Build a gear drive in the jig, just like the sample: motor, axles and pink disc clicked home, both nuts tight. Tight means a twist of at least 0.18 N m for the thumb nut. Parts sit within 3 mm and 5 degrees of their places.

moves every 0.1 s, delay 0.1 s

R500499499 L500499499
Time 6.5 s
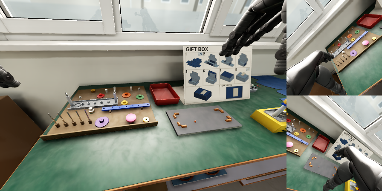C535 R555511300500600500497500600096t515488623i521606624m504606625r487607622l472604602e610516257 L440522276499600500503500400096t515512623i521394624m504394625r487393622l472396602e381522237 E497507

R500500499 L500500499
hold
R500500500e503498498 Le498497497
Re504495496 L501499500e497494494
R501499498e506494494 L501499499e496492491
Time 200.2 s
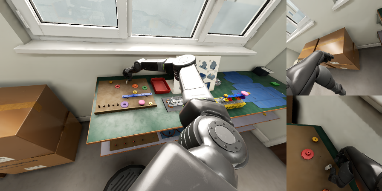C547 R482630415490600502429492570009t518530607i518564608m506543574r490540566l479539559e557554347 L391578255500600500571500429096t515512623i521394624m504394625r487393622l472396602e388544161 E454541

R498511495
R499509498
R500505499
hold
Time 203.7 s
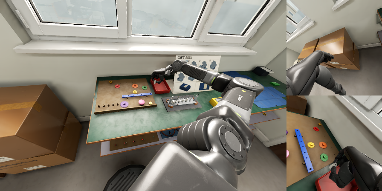C547 R541615394489599501424491564001t517534606i519556608m506544563r490542556l478542551e607558318 L391578255500600500571500429096t515512623i521394624m504394625r487393622l472396602e387544162 E454541

R554491481499496499500e520513466
R554490482e516513469
R554490483500497500500e513512471
R555491482500497500500e511511472
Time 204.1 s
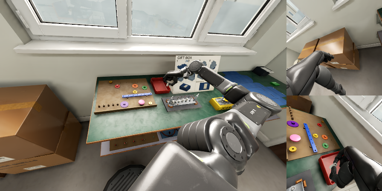C547 R560612387489599501421491561001t517534606i519556608m506544563r490542556l478542551e616564303 L391578255500600500571500429096t515512623i521394624m504394625r487393622l472396602e387544162 E454541

R554491482499497500500e508508477
R553490483499497499500
R553490483
R553493483499498499500
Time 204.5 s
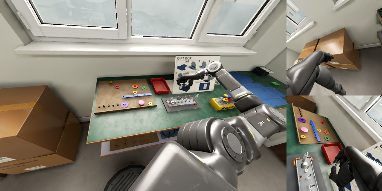C546 R583609380489599500419491557001t517534606i519556608m506544563r490542556l478542551e619569293 L391578255499600500571500429096t515512623i521394624m504394625r487393622l472396602e387544162 E454541

R551494483500498500500
R542501486500498500500
R530508490
R515508495499499499500
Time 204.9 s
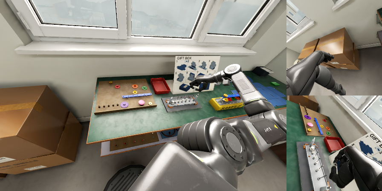C546 R605608372489599500417490555001t517534606i519556608m506544563r490542556l478542551e621569287 L391578255499600500571500429096t515512623i521394624m504394625r487393622l472396602e387544162 E454541

R505505499
R499502500
hold
hold
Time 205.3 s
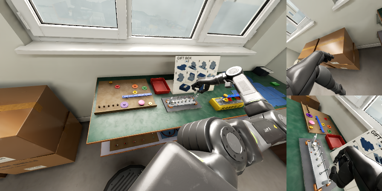C546 R608610371489599499417491554001t517534606i519556608m506544563r490542556l478542551e621569287 L391578255499600500571500429096t515512623i521394624m504394625r487393622l472396602e387544162 E454541

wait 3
R497498501
hold
R498499500
hold
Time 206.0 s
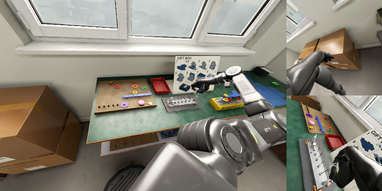C546 R608610372489599499417492554001t517534606i519556608m506544563r490542556l478542551e621569287 L391578255499600500571500429096t515512623i521394624m504394625r487393622l472396602e387544162 E454541

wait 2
R500501499
R500503499
R500504498
R500504498
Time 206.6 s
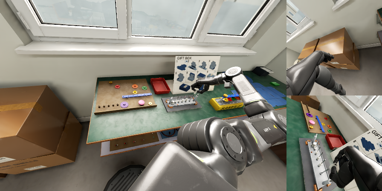C546 R608611371489599499417492554001t517534606i519556608m506544563r490542556l478542551e621570287 L391578255499600500571500429096t515512623i521394624m504394625r487393622l472396602e387544162 E454541

R500504498
R500504499
R500504500
R499503500
